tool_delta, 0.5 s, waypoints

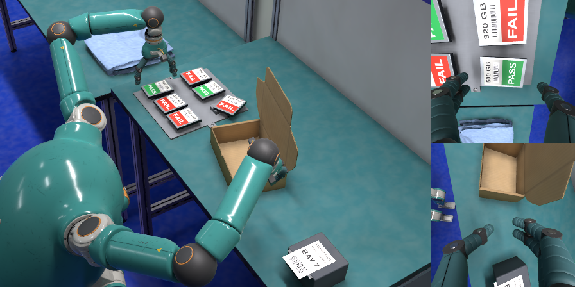R 153 1145 1114, 12 86 50, 89 -32 34, 32, tips 0 -25 146, 12 24 147, -12 24 147. L -189 1256 1723, -1 100 0, -89 -1 -46, 118, tips 0 69 146, 12 -67 147, -12 -67 147. Base. Camera 1327, 1 67 74, 100 -2 0

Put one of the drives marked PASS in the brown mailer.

R500500500500500500501t500500500i500500500m500500500 L507498538500500500501i500500500m500500500 B500500500
